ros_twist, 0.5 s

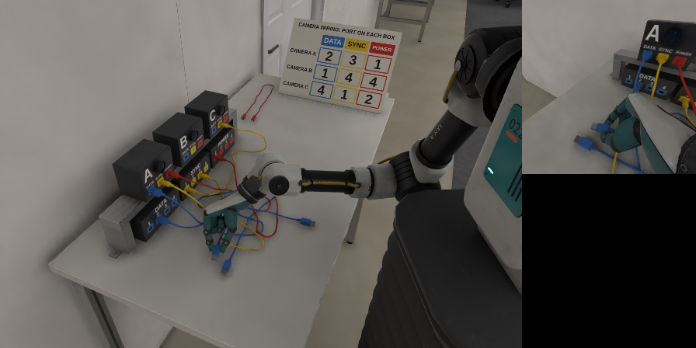R 480 -261 31, 14 53 -84, 97 -24 0, 3, tips 15 33 125, 16 57 126, 7 45 63, -10 42 56, -22 42 51. Base. Camera 398 350 722, -3 -79 -62, -100 3 1

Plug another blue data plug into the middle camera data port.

twist: {linear: {x: -0.048, y: -0.011, z: 0.091}, angular: {x: 0.11, y: 0.32, z: -0.41}}
gripper: {position: 0.000}
thumb: {thumb_x: 0.000, thumb_y: -0.002, thumb_z: 0.001}
index: {index_x: 0.000, index_y: 0.001, index_z: 0.001}
middle: {middle_x: 0.000, middle_y: 0.000, middle_z: 0.000}
ring: {ring_x: 0.000, ring_y: 0.000, ring_z: 0.000}
little: {little_x: 0.000, little_y: 0.000, little_z: 0.000}
cmd_vel: {linear: {x: 0.000, y: 0.000}, angular: {z: 0.000}}
